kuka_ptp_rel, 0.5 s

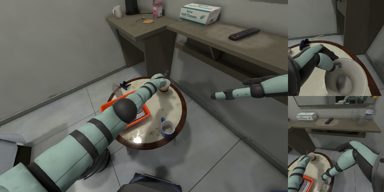R joints -7 141 79 138 -115 97 -41, 444 -107 966, 45 53 -71, 57 -79 -22, 81, tips 13 -10 103, 18 89 104, 3 90 105. L joints 91 5 -27 14 11 -51 132, 822 71 580, 46 -41 -78, -49 -85 16, 0, tips 13 -33 104, 17 -44 105, 3 -45 105. Torso joints 57. Camera 296 21 1120, 56 21 -80, 22 -97 -10

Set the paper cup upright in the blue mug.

R: PTP_REL {A1 0.03, A2 -0.08, A3 0.01, A4 0.06, A5 0.01, A6 0.02, A7 -0.01}
L: PTP_REL {A1 -8.14, A2 4.80, A3 5.87, A4 27.67, A5 4.71, A6 -21.76, A7 0.11}
L: SET_thumb({thumb_x -0.1, thumb_y 0.5, thumb_z 1.1})
